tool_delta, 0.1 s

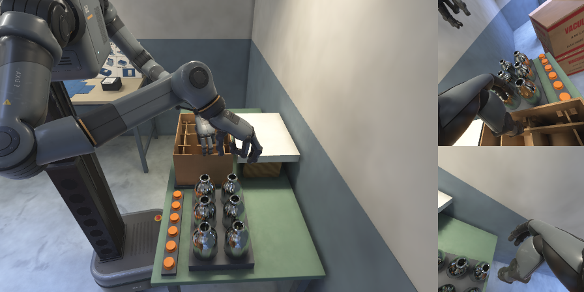R 49 385 467, 0 100 -1, 97 0 -24, 62, tips 17 8 123, 27 86 125, 6 86 124, -13 40 67. L -59 588 759, 0 100 1, -39 -1 92, 62, tips 17 -7 124, 27 -86 125, 6 -86 125, -13 -40 66. Base. Camera 832, 1 61 79, 100 -1 0

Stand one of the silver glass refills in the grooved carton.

R499500500500500500500t500500500i500500500m500500500r500500500 L510440506500500487501t500500500i500500500m500500500r500500500 B500500500
